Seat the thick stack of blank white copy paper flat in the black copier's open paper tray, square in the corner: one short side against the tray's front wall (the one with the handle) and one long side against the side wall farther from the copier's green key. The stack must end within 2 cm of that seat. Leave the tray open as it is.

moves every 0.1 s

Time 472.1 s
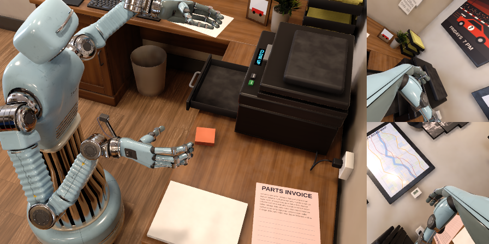C548 R497717429576509564564477427108t516523626i525655627m507655627r489656622l472656603e394779404 L522678525560504420424472442108t516477626i525345627m507345627r489344622l472344603e453706599

hold
R499496500e503506516 L499496500e496493502
R498487500e507509539 L498488501e489480505
R498480501500500499500e508502551 L497480501500500499500e485469506
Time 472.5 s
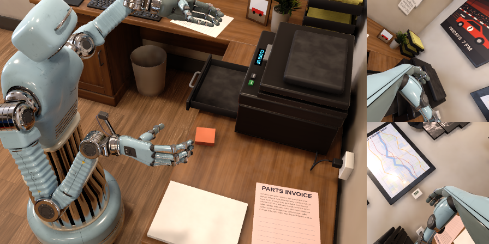C548 R497713429576509564564477427108t516523626i525655627m507655627r489656622l472656603e396781412 L522674526560504420424472442108t516477626i525345627m507345627r489344622l472344603e451702600

R499478501e508494550 L498478501e485465505
R500482500e506489545 L500482500e487468504
R501490499e505491539 L501489499500500501500e491476502
R501498499500500501500e505498530 L501496499e495488501
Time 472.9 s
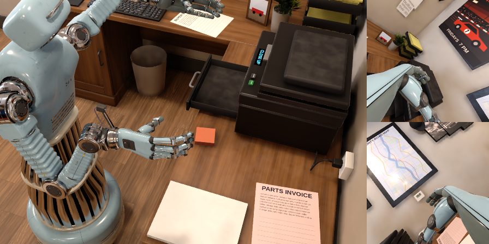C548 R497707430576509564564477427108t516523626i525655627m507655627r489656622l472656603e399778431 L522667526560504420424472442108t516477626i525345627m507345627r489344622l472344603e445688602

hold
L501500500
hold
L499499500
Lt501499500i500499500
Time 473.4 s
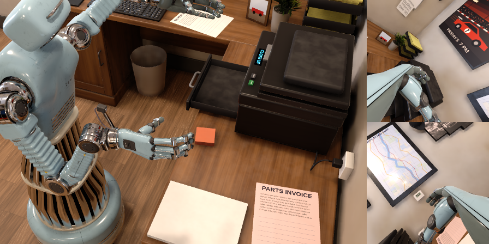C548 R497707429576509564565477427108t516523626i525655627m507655627r489656622l472656603e400778435 L522667526560504420424472442108t516477626i525345627m507345627r489344622l472344603e445687602

Lt523487502i501488495m500493500r500498500
Lt553455492i502476488m500473494r499487496l498497497
R500500500 Lt561425468i503460469m499457484r496473489l494494494
Lt533410443i503464465m498456477r494462477l488486484
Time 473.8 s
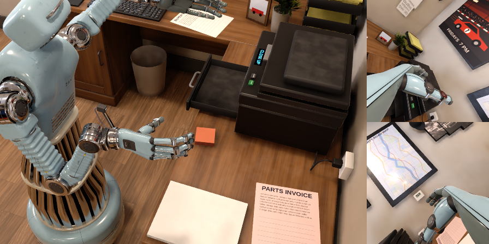C548 R497707429576509564565477427108t516523626i525655627m507655627r489656622l472656603e400778435 L522667526560504420424472442102t568437620i527319614m506318622r487330618l470343602e445687602

Lt493424442m498466473r494468476l486482475
Lt478456464m499481480r495478477l488483476
Lt480482486m500491487r497490486l494492487
Lt489494496i500499499m500497495l497497494
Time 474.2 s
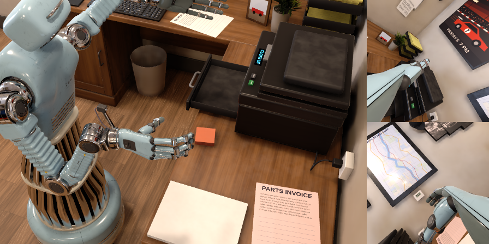C548 R497707429576509564565477427108t516523626i525655627m507655627r489656622l472656603e400778435 L522667526560504420424472442056t564363562i529297588m505283594r480295590l456326580e445687602

Rt501501500i500501500 Lt494497498l499498495
Rt523513502i501512495m500507500r500502500 Lt496498499l499498495
Rt553545492i502524488m499527494r499513496l498503498 Lt498499500l499498495
Rt561575468i503540469m499543484r496527489l494506494
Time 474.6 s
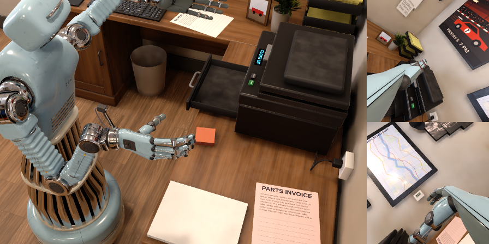C548 R497707429576509564565477427108t541537628i526668622m506665627r488660622l472656603e400778435 L522667526560504420424472442054t557360561i529296587m505282592r480294587l456326580e445688602

Rt533590443i503536465m498544477r494538477l488513485
Rt493576442m499534473r493533474l485519473
Rm499519480r495522477l489515479 Ll500498496
Rm500509487
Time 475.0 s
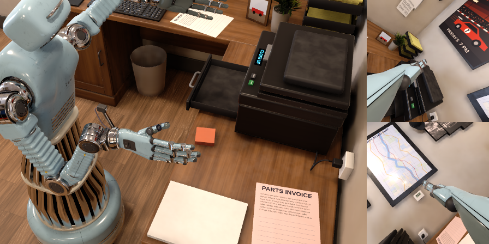C548 R497707429576509564565477427059t569634565i529703588m505715597r481702594l458672584e400778435 L522667526560504420424472442054t557360561i529296587m505282592r480294587l456326581e445688602

Rt488507496i500501499r499504494l498503494
R500500498501500500500m500501498r500501498l498503494 L500501497l499498496
R503503493503499502500l499503494e499498486 L502506490501501502500
R506507487505498504500e496495471 L505511481501503504500
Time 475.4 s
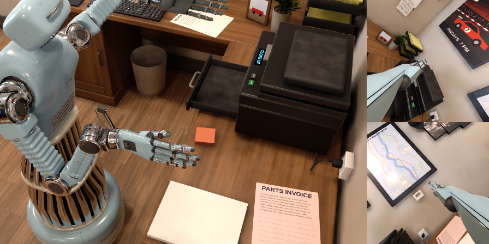C548 R498708428575509565565479427054t558640561i529704587m505718591r480706588l456675579e400778432 L522669524559505420424471442054t557360561i529296587m505282592r480294587l456326580e447687601

R509511479508497506500t501500500e494492462 L508518469501504505500
R511514475510496507500t501500500l499502496e496490465 L509523462502505506500l499498496
R512516472511495508500t499500500 L509526457502506507500
R510516471512495508500l499502496 L507527456502506507500
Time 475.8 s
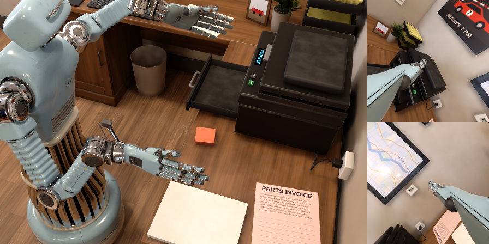C548 R502714418570506571571497430055t559640561i529704587m505718592r480706588l455675578e398774418 L526679508552513416423465447054t557360561i529296587m505282592r480294587l455326579e463695590

R509516472512496509500 L506528457502506507500l500498496
R508516473512496509500 L506528457502506508500
R506516475512495509500l500501497 L505529458502506508500
R505516475512495509500 L503530458502506508500
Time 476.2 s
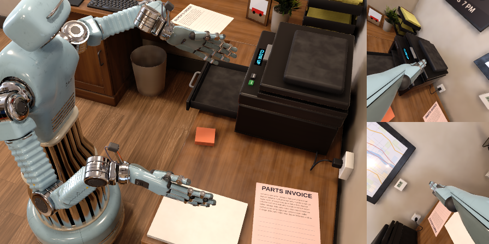C548 R505721406564501577576520438054t557640561i529704587m505718592r480706588l455676577e398769410 L528692488542522412423458453054t557360561i529296587m505282592r480294587l456325579e474701574

R504517476512496509500 L501530458502506508500
R503517477512496509500l500501498 L500530458502506508500
R501515478512495509500l499502496 L499531459502506508500
R499515478512495509500 L498531459502506507500
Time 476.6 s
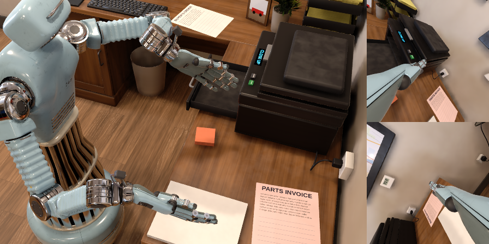C548 R507728396557493582576542450054t557640561i529704587m505718592r480706588l456675578e399765403 L528706469531529409424450458054t557360561i529296587m505282592r480294587l456325579e481706560

R498515479511496509500l499501497 L497531460502506507500
R497514480511496509500l500501497 L496532460502506508500
R496514481512495509500 L495532461502507509500
R495513481512495509500 L493532461502507508500
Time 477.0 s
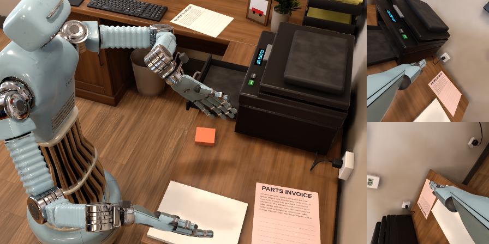C548 R505734387552485584572560466054t557640561i529704587m505718592r480706588l456675579e400760398 L525721450517535408427442464054t557360561i529296587m505282592r480294587l456325579e483712546

R494513481511495509500l499502496 L492533461502506508500
R493512481511495509500 L491533462502506508500
R492511482512495509500 L490533462502506508500
R491511483512496509500l500501497 L489533463502506508500
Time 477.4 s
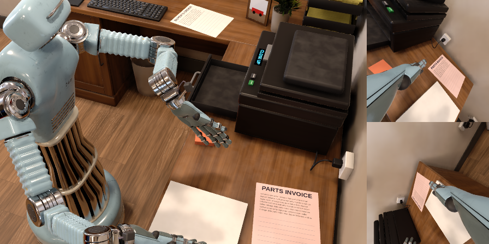C548 R502739379548475584565574485054t557640561i529704587m505718592r480706588l455675578e402753392 L520736433504540408431434469054t557360561i529296587m505282592r480294587l456325579e483717532

R490510483511496509500 L488533465502506508500
R490507485509496508500 L488530469502506508500
R492505488507497506500 L490523476502505506500
R494504493505498504500 L493515484501503504500
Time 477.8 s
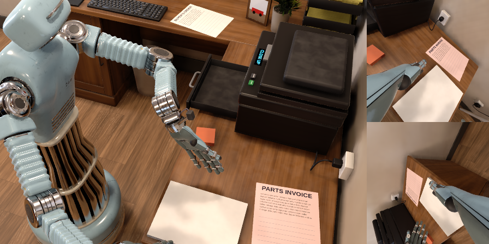C548 R498743372547468582556583501054t557640561i529704587m505718592r480706588l456674580e404746388 L515750419491543410437428472054t557360561i529296587m505282592r480294587l456325578e481720520

R497501497 L496507493l499499498
Ll499498496
Ll500499498
R500500501500500500500 Ll500499497
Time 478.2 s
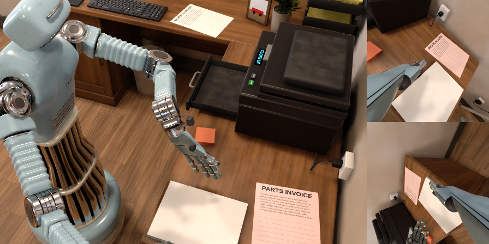C548 R497743371546467582555583503054t557640561i529704587m505718592r480706588l456674580e404745387 L514752417489543410437427473054t557360561i529296587m505282592r480294587l455324577e480721518

Ll500499497
Ll499499498
R500503501 L499503497l499498497
R501508502 L498508493
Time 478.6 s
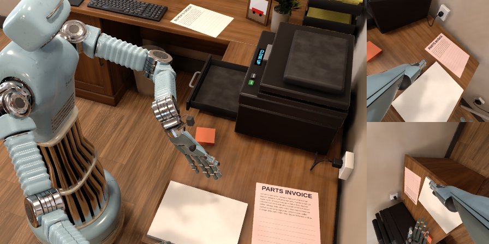C548 R497744371546467582555583503054t557640561i529704587m505718592r480706588l456674580e404745387 L514752416489543410437427473054t557360561i529296587m505282592r480294587l455325578e480721518

R501512503 L497512492l500498496
R501514504 L497514493l500500499
R501515503 L498515496
R500515501 L498516498l500501502e496511498
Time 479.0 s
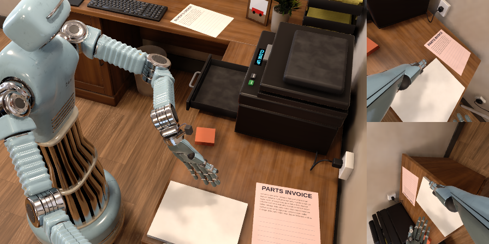C548 R498750372546467582555583503054t557640561i529704587m505718592r480706588l456674580e404748389 L512758413489543410437427473054t557360561i529296587m505282592r480294587l455324576e479724516

R500514501 L499515499e496511499
R500513502 L500512500
R500509501 L500508501
hold
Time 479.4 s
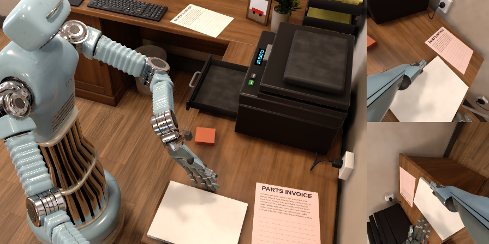C548 R498755373546466582555583503054t557640561i529704587m505718592r481705589l456674580e404749390 L512764413489543410437427473054t557360561i529296587m505282592r481294587l455324577e478727515

L500502500r499500501
hold
Rr499502497
R502500504 L499500497
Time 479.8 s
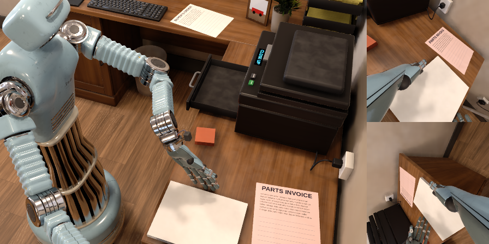C548 R498755373546467582555583503054t557640561i529704587m505718592r481705590l456674580e404749390 L512764413490543411437427472054t557360561i529296587m505282592r481294589l455324577e478727515

R504498508m499500499r498502496 L498499492r498500499
R505499511 L497499488
R504499513500499500500 L496499487
R504500515r498501498 L495499487
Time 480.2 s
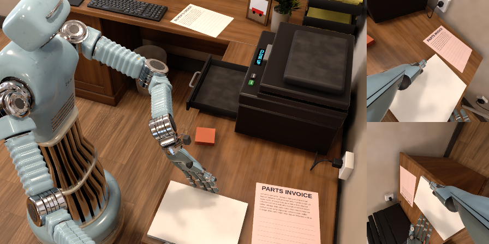C548 R499755376547468583555584501055t557640561i529704587m505719590r482707585l456674580e404751391 L511764409490544411437427472055t557360561i529296587m505281589r480293585l455324577e477726511

R506501517m500499502r497500500 L494499485m500501501l500500499
R506502517m500499503 L493499485m500503505r500502504
R506503516r495499502 L494498487m501505509r500505509
R506502514m498497506 L495496489m501504509r501506513
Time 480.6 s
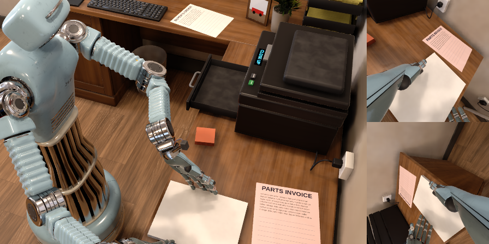C548 R500754379549473583553585496056t557640561i529704587m506721586r483709581l456674580e403753393 L511764406491546412437429469056t557360561i529296587m504277581r479289577l455324576e475725507

R505500512m497496507r493498505 L495493489m501505510r501507515l500500501
R504493510m497496508r493497506 L494486490m502506512r502508516
R503484509m497495510r492496508 L494478490m502507514r502510518
R501476509r493493512 L494473489m503508514r503511519
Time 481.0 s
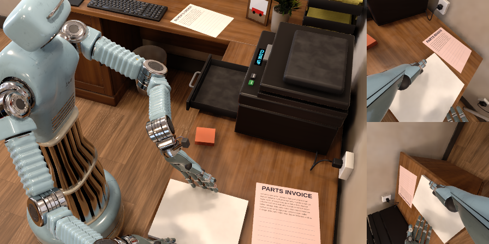C548 R501752380549474583552585496057t557640561i529704587m504723581r480712576l456674580e404752392 L511760406492547412438429468056t557360561i529296587m503278583r478289579l455324577e476722506

R501469509m499490517r495491516 L493470490m503509516r503511518l500500499
R501472509m500489519r495490518 L492474490m503510516r503510517
R502477510m500489519 L493480489m502511517r503510517l500500499
R502485511m500490517 L493487489m502511518r503511518
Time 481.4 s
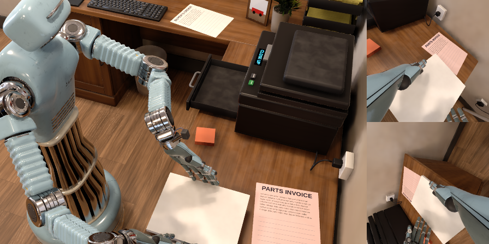C548 R501743379550475583552585495056t557640561i529704587m503721585r479710580l456674580e404749390 L511751406493548413438429467055t557360561i529296587m505280587r480291582l455324576e477717505

Rm501489518r496491516 Lr503511518
R503494513m501489519r496490517 Lm501511517r503512519
Rm501488520r497489517 Lm501512518r503512519
R504494514m501487520r497487520 Lm501512518r503513519
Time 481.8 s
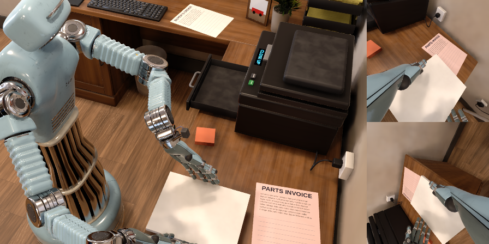C548 R500742379550476583552585494056t557640561i529704587m504720587r480709582l456674580e404749390 L511750406493548413437430466054t557360561i529296587m505281589r480292585l455324576e477716505

Rm501487520 Lr503513519
Rm501488518 Lm501512518
Rm500488518r496488518 Lr503513519
R503494516r496488519 L491496489m501512518
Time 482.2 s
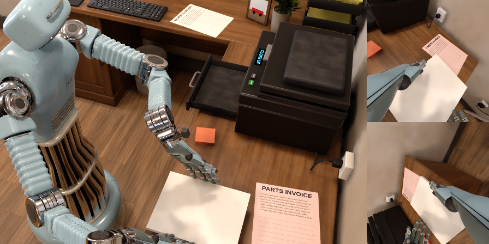C548 R501742379550477583552585493055t557640561i529704587m505719590r481707585l456674580e404748390 L512750407493549413437430465054t557360561i529296587m505282590r480293586l455324576e477716505

R501493523m500488518r496487519 L489495496r503514520
R499492532m500488517 L487495505
R497490542 L484494515e507514527
R495489551r496488517 L482492522m500512518e507516534
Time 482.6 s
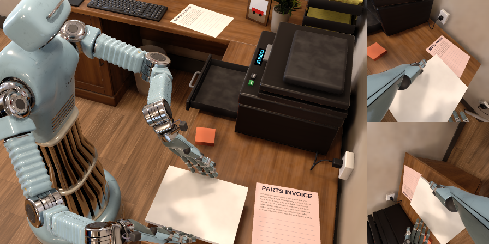C548 R499741386551477583551586492054t557640561i529704587m505717594r481706588l456674580e401753392 L510749414494549413437430465054t557360561i529296587m505282591r480293586l455324576e479717512

R493488559m500490514 L481492530r503514520
R492487563r495488516 L480491535492505503500m500513518
R491487565m499490513 L479491537
R491487566m499491513 L479492538r503514520
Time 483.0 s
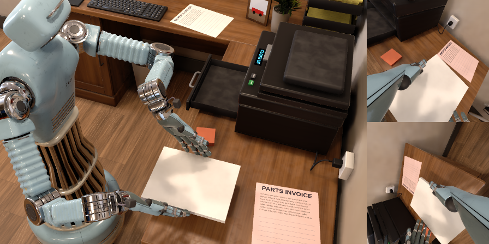C548 R494738406551478583551586491054t557640561i529704587m505716594r481706588l456674580e397762398 L505746435495549413438430464054t557360561i529296587m505282592r480294588l455324576e482720531

R492488567512494496500m499491512 L480492538
R494488568 L483492538
R496487568m499492512e508519534 L486492539492505503500
R498488568m499491513 L488493539m501511516r504514519e485507553
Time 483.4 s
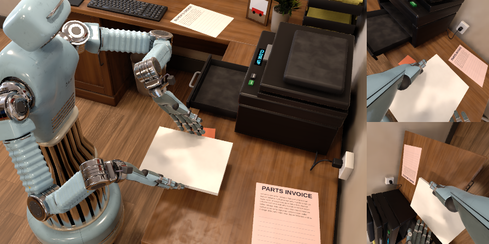C548 R491735429552478583550586491054t557640561i529704587m505717593r481706587l456674580e397767406 L501744458495549413438430464054t557360561i529296587m504283592r480294588l455324576e481720553

R501488569513494496500r494488518 L491493539492505504500
R503488569m499492512 L495494539
R506488569r494487519 L498494539493505503500
R509490569512494496500 L500494539493505503500r504514519
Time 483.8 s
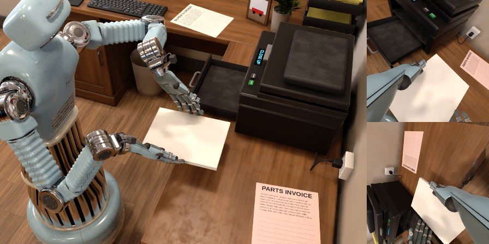C548 R492733452552478583550586492054t557640561i529704587m505717592r481708586l456674580e404769415 L501742481494550413439429464054t557360561i529296587m505282592r480294588l455324576e472717576

R511490568513494497500r494487519e517507536 L503494539
R513490568513494497500e516503527 L506495539492505504500r504514518
R515490567513494497500m499492512e516500524 L509496537493505504500
R517491566513495497500e517497523 L511496536493505503500
